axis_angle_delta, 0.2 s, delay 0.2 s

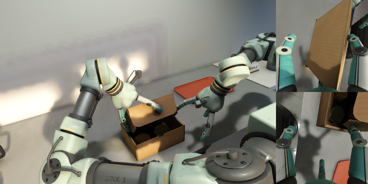R 385 18 81, 32 32 -89, 93 -30 23, 142, tips 0 -82 146, 71 42 147, -71 41 146. L 475 198 140, 8 -54 -84, -75 -58 30, 142, tips 0 80 147, 71 -41 147, -71 -41 147. Base. Camera -84 423 554, 81 -32 -48, -42 -90 -10

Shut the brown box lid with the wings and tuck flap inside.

right position: 0.1 -0.1 0.1; rotation: -0.10 0.37 0.93 0.1; thumb: 0.0 0.0 0.0; index: 0.2 0.0 -0.1; middle: 0.0 0.0 0.0
left position: 0.0 0.0 0.0; rotation: -0.12 -0.98 0.13 0.2; thumb: 0.0 -0.1 0.1; middle: 0.2 0.1 0.1
base: 0.0 0.0 0.0
